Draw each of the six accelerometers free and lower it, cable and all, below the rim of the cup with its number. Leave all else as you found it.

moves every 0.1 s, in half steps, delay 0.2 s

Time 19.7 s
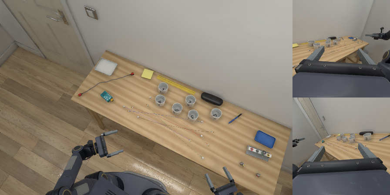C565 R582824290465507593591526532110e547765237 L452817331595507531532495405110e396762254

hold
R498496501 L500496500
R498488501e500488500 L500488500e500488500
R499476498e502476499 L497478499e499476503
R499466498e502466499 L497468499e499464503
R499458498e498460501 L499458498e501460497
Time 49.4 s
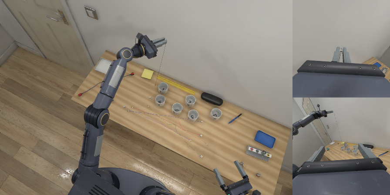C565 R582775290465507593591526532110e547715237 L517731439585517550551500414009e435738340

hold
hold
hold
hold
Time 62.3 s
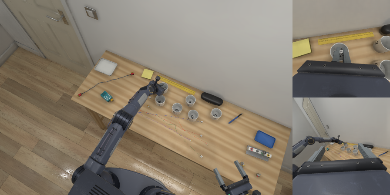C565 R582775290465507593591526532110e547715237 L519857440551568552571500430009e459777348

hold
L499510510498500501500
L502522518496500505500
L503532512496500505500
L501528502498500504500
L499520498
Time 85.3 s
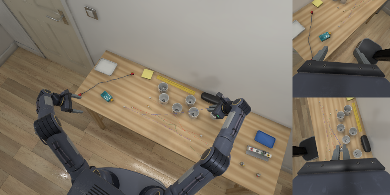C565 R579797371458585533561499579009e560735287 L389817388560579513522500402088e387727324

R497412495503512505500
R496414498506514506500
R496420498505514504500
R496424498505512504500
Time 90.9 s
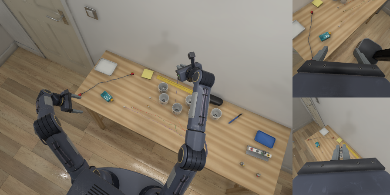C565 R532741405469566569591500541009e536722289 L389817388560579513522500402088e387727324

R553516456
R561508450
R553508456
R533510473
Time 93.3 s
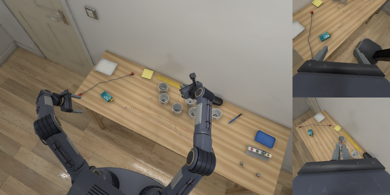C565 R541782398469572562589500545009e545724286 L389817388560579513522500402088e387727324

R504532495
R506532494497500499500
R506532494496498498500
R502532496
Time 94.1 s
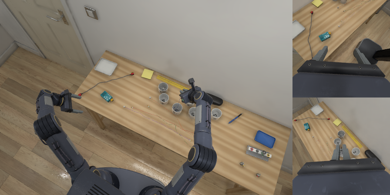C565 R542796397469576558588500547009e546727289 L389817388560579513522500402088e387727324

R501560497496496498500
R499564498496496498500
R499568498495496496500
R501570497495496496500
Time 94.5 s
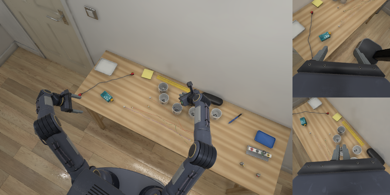C565 R542808397469578555587500549009e548730293 L389817388560579513522500402088e387727324

R501570497493496497500
R501570497493498497500
R501570497494498494500
R501570497492496495500
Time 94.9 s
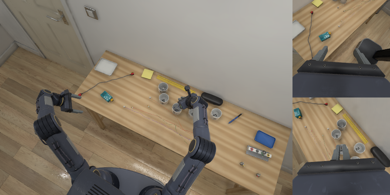C565 R542824397469581550586500552009e549736299 L389817388560579513522500402088e387727324

R502566499491496494500
R502570499490496492500
R499570498490498492500
R497568502490498495500
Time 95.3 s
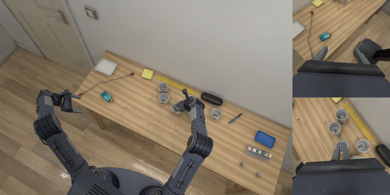C565 R542839397472585544584500554009e549743306 L389817388560579513522500402088e387727324

R496564505490496495500
R495550503494498494500e494538525
R498530501498500497500e500524514
R499514498
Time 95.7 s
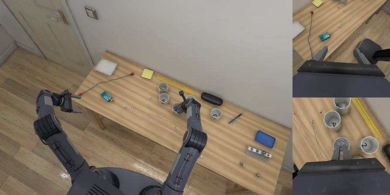C565 R541855399475590537583500556009e546754315 L389817388560579513522500402088e387727324

hold
hold
hold
R495514508492500495500
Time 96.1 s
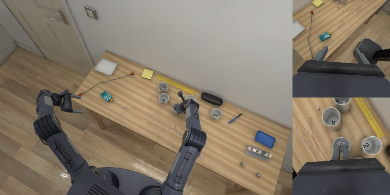C565 R541857399476590537583500556009e546756316 L389817388560579513522500402088e387727324

R491530515484500489500
R491542512484500489500
R498542501488500491500
R502536496
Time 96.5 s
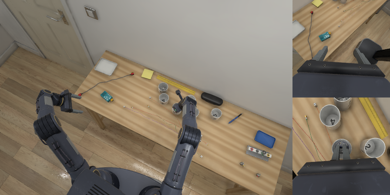C565 R539862401481594528583500556009e539761321 L389817388560579513522500402088e387727324

R501524497
R502514496
R501508497500500500507
hold
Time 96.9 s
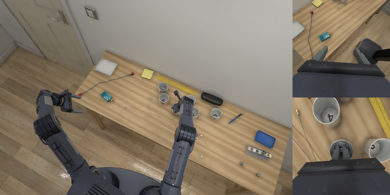C565 R540869401482595526583500556009e538766324 L389817388560579513522500402088e387727324

hold
hold
hold
hold
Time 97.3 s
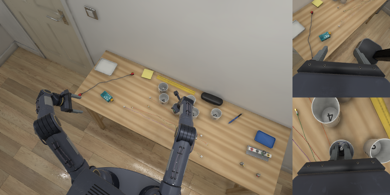C565 R540869401482595525583500556016e538766324 L389817388560579513522500402088e387727324

hold
R504474495
R508448490
R511426484
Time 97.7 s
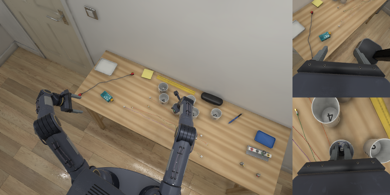C565 R540869401482595525583500556016e538766324 L389817388560579513522500402088e387727324

R518420475503498501500
R533436458506496506500
R549462442509492511510
R562482429513490513500
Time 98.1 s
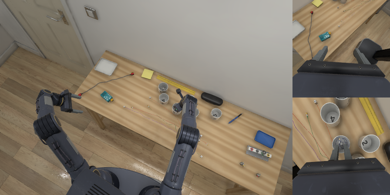C565 R544852396481594527582500557016e541752316 L389817388560579513522500402088e387727324

R565498422515490512500
R567506421515488512500
R568508420514488515500
R567510421514488515500
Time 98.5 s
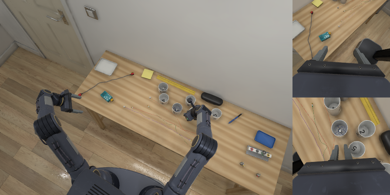C565 R556851382472590534578501562024e554747306 L389817388560579513522500402088e387727324

R567510421516488514500e579524423
R567510421516488514500e572530423
R569510417516490514500
R561512424513490513500
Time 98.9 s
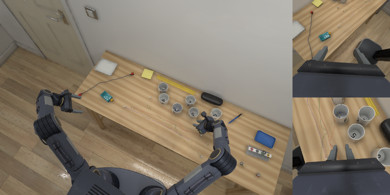C565 R570853365460582541572501569026e572750290 L389817388560579513522500402088e387727324

R553518434512490512500
R533534458510492508500
R511552479506496506500
R496552498502498503500
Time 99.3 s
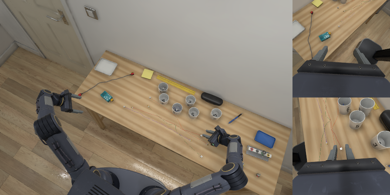C565 R583858349449573545566500575026e585760274 L389817388560579513522500402088e387727324

R491542505
R491524505
hold
hold
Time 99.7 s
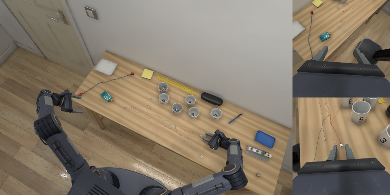C565 R582867350447572546566500575026e587767276 L389817388560579513522500402088e387727324

hold
R493510504497500495500
R485518509493500493500
R481520512493500493500
R485518509495500491500
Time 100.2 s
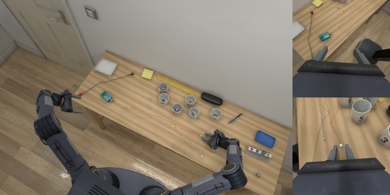C565 R582868350449573545566500575026e587767277 L389817388560579513522500402088e387727324

R486514508496500493500
R491508505495500496500
R496504500498500497500
R499500498
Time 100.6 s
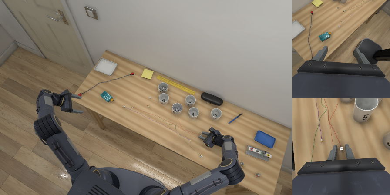C565 R578872353453578542566500575026e585767282 L389817388560579513522500402088e387727324

hold
R500498500500500500482
hold
hold
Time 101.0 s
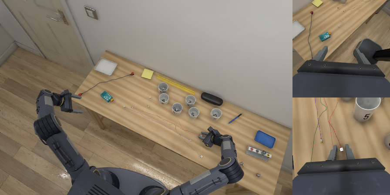C565 R578873353454579541566500575026e584767283 L389817388560579513522500402088e387727324

hold
hold
hold
R499498498500500500497
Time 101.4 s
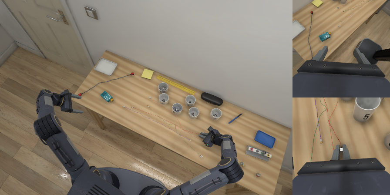C565 R578873353454579541566500575009e584767283 L389817388560579513522500402088e387727324

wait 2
R500474500
R502446503
R503422505
R501408506501502502500
R503402508
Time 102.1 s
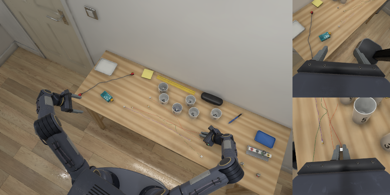C565 R578868354454579541566500575009e583763282 L389817388560579513522500402088e387727324

R503400508501502502500
R504396507501504502500e479448478
R503400505502504503500
R503396505502504503500
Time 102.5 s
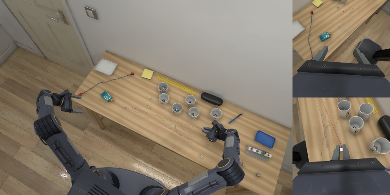C565 R579845356454578542567500574009e577747277 L389817388560579513522500402088e387727324

R504398507502504503500
R504400507504504502500
R503400505505504504500
R504400502505504504500
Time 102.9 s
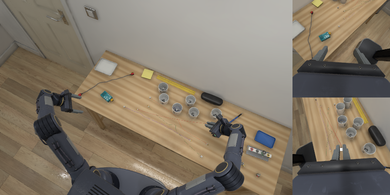C565 R580823358454577545570500572009e571737273 L389817388560579513522500402088e387727324

R506402501503506505500
R506402501503506505500
R504404502505506504500
R504404500505506504500
